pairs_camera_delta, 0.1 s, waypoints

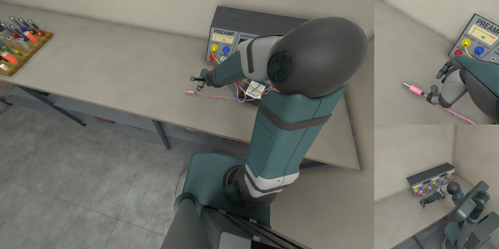R 61 -214 760, -31 34 89, 18 -90 40, 11, tips 17 28 106, 18 66 108, 6 43 74. Base. Camera 1520, 0 -41 -91

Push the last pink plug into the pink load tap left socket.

position x=-1 y=+0 z=+0 rotation rx=+0.1 ry=+0.4 rz=-0.7 grip=+1 thumb thumb_x=+0 thumb_y=+0 thumb_z=+0 index index_x=-1 index_y=+0 index_z=+0 middle middle_x=+0 middle_y=+0 middle_z=+0 | base forward=+0 left=+0 turn_left=+0.1
